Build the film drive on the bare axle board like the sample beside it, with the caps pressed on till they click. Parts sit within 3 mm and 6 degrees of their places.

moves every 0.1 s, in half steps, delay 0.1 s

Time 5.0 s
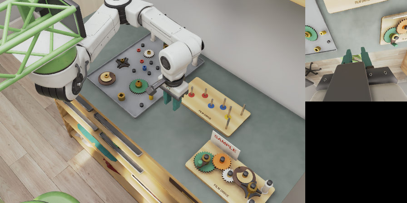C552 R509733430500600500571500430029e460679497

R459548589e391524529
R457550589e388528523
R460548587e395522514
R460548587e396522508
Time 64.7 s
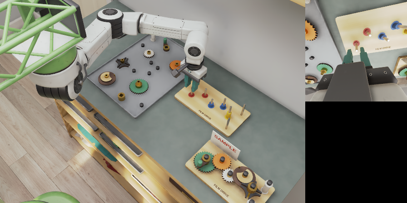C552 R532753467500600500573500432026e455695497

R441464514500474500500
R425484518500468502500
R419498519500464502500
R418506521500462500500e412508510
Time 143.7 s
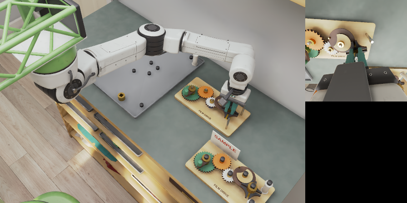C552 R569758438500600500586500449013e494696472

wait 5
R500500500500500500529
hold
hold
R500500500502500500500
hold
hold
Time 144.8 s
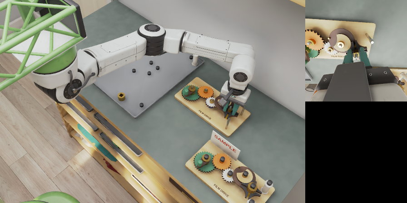C552 R569758438500600500586500449034e494696472

R498498500
hold
R500498500
R500488500
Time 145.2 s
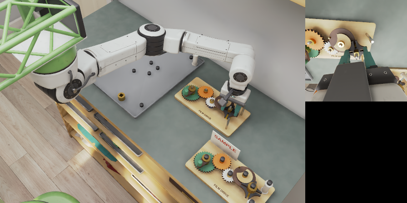C552 R569758438500600500586500449042e494696472

R500474498
R496452499
R490434503
R466434509500502500500
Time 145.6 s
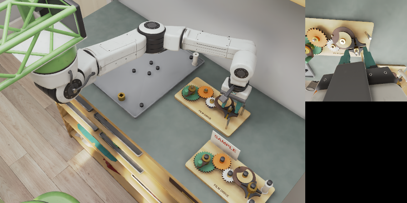C552 R568749438500600500586500449042e493692474

R439450516500506500500e457480545
R414476520500506500500e438492556
R402494525500506502500e423508558
R395510526500508502500e416518555
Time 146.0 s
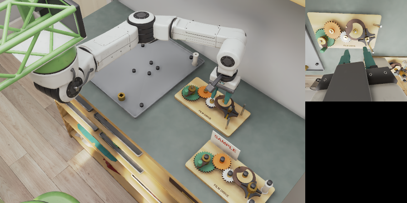C552 R552743442500600501584500446042e481690484

R395516526498508500500e410520550
R395520526500508500500e409516546
R395520526500506502500
R395520526500508502500
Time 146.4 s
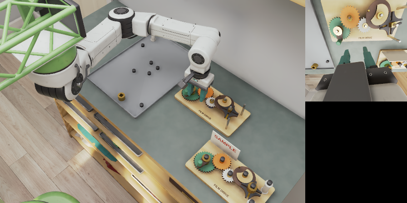C552 R531746448501600501581500441042e462694494

R395520526500508502500
R395520526500508502500e396514524
R396518524500506502500e390512519
R395518526500506500500e385508512
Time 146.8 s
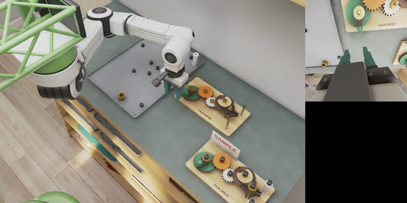C552 R509750453500600500578500437042e440698499

R397520526500508500500e382506506
R397518526500508502500e379502499
R395518526500506502500e376500489
R395518526500506502500e374496480
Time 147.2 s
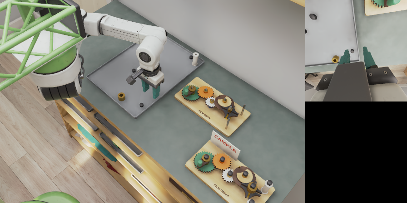C552 R487754459500600500574500433042e415698499

R397518526500508502500e371494472
R402518525500508502500e374488464
R408518522500506500500e383486455
R431520517500504500500
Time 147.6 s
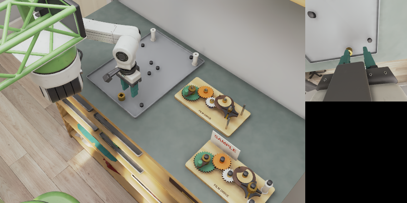C552 R466758464500600500571500429042e389697491

R458520510
R481514503
hold
R500500500
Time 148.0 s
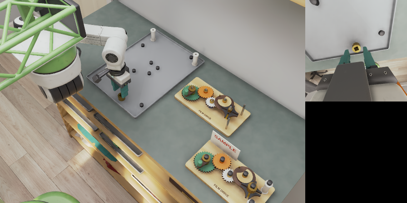C552 R461761465500600500570500429042e381697487

hold
hold
R500506500
R502516498
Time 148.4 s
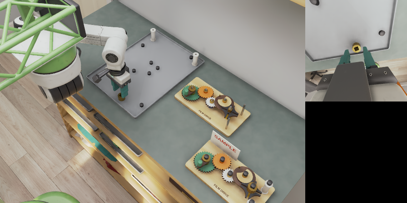C552 R461762465500600500570500429042e382697487

R502530498
R500540500
R500536500
R500524500
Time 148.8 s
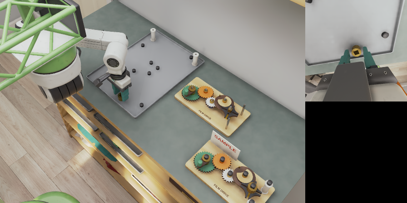C552 R461769465500600500570500429042e382701486

R500512500500502500500
R500504500
hold
hold
hold
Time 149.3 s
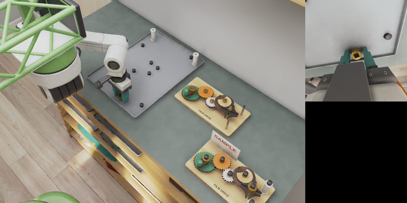C552 R461770465500600500569500428042e382702486

R500498500500500500460
R500498500500500500460
R500500500500500500460
hold
R500500500500500500466
hold
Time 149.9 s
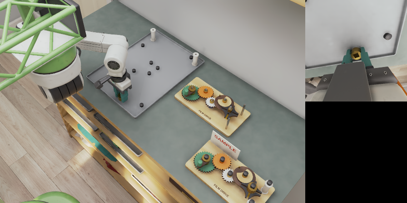C552 R461770465500600500569500428029e382702486

R502492498
R504480499
R521466495500498500500
R550456487
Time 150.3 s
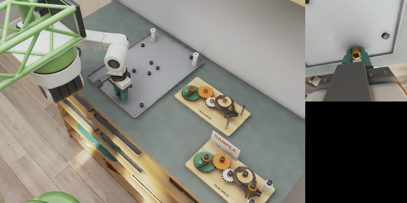C552 R463767465500600500570500428029e384701487

R575456480e597498546
R592466476500498500500e621504545
R600476476e626508538
R605482472e632510526
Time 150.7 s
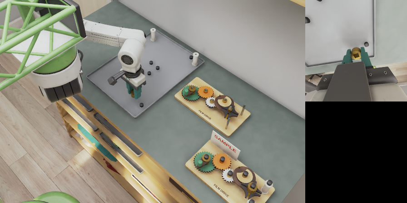C552 R481759460500600500571500429029e407701496

R605484474500498500500e627506518
R605484474e624502509
R603482474500498498500e619496500
R603482474500498498500
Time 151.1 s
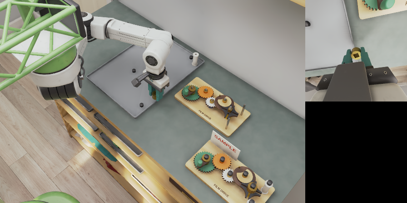C552 R503756455499600500572500430029e433702499

R603482474
R605484474500498500500
R605482474
R603482474500498498500e599480471
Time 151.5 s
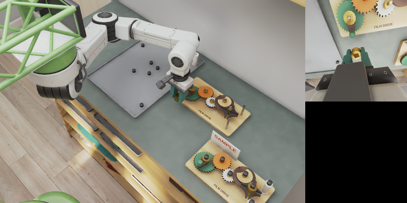C552 R524753449499600500573500431029e456700495

R603482474500498498500e593476469
R603482474500498498500
R605484474500498498500
R604482476502498498500
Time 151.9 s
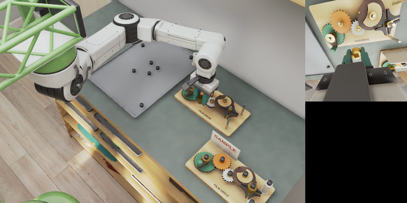C552 R546749444499600499574500432029e476696486

R600482478502498498500
R596484477500498498500e576472446
R579492483
R552500489
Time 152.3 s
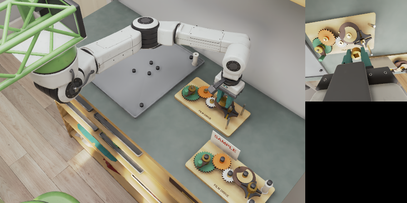C552 R567746438499600500575500433029e492692475

R527506496
hold
hold
hold
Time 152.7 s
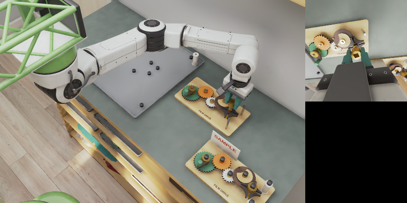C552 R569747438500600500574500433029e494692473

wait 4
R500502500500498498500
R500504500501498496500
R498508500503500494500
R498508500503500492500
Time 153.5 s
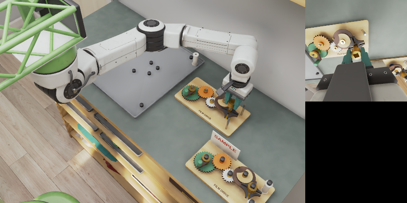C552 R569748438502600500575499434029e493693474

R498508500501500492500
R498508500501500492500
R498508500503500492500
R498508500503500492500
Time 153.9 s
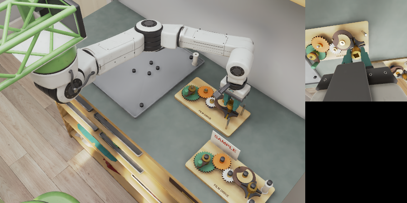C552 R569750438508600502575496434029e491694476

R498510500501500492500
R498510500501500494500
R500510500501500494500
R500508500
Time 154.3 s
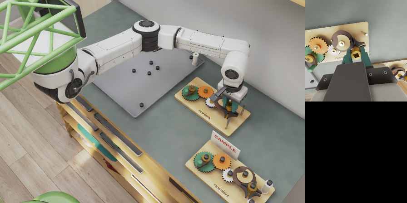C552 R568752438513599503575493434029e489696477

R498508500
hold
R500502500
R502500500
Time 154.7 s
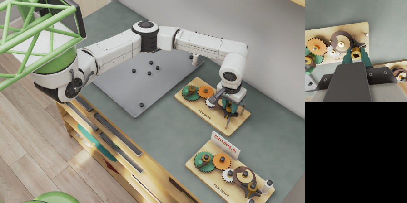C552 R568754438514599503574492434029e488697477

R504500501
R504502501
R504502501
hold
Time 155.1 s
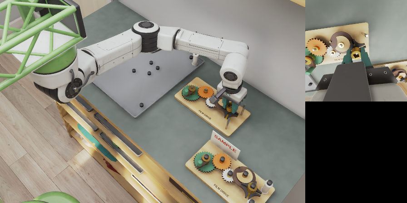C552 R569754438514599503574492434029e489697477

R502498500
R502500500500500502500
R502502500499500506500
R502502500499500510500
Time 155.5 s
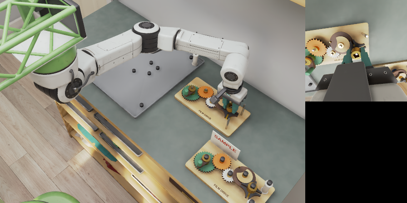C552 R569754438512599503575493434029e490697476

R502504500498500512500
R500506500496500514500
R498508500496500512500
R498510500499500508500
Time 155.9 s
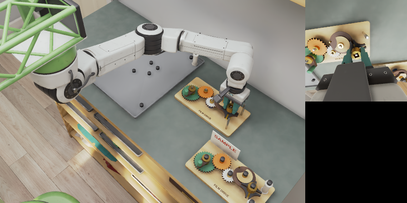C552 R569756438503600501575498434029e493697473

R498510500499500504500
R498510498
R498508500
R500504500
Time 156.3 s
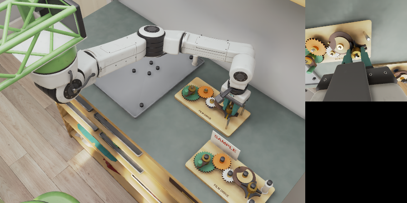C552 R569758438500600500575500434029e493698472

R500504500
hold
hold
R500498500
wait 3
R500500500500500500510
R500500500500500500509
hold
hold
